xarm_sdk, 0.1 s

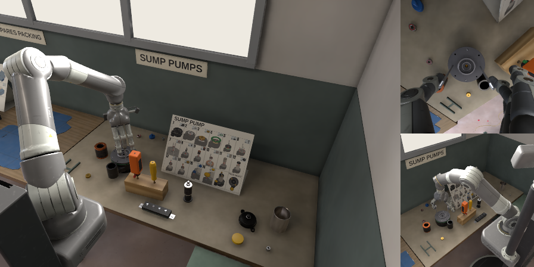R 593 162 181, 0 -1 -100, -70 -72 1, 99, tips 0 -63 176, 30 100 175, 0 59 178, -30 99 175. Base. Camera -296 -571 1029, 76 28 -59, 37 -93 4
arm.set_servo_cartesian([592.9, 161.8, 181.3, 179.6, -0.3, -44.3])
arm.set_gripper_position(553)
arm.move_thumb(0.0, -63.4, 175.9)
arm.move_index(30.3, 99.5, 174.8)
arm.move_middle(0.0, 59.0, 178.2)
arm.move_ring(-30.3, 99.3, 174.8)
base.move(0.0, 0.0, 0.0)

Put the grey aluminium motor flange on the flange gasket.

arm.set_servo_cartesian([592.6, 161.6, 179.6, 179.6, -0.4, -44.2])
arm.set_gripper_position(469)
arm.move_thumb(0.0, -35.7, 174.1)
arm.move_index(30.3, 99.4, 174.9)
arm.move_middle(0.0, 18.3, 171.3)
arm.move_ring(-30.3, 99.0, 174.9)
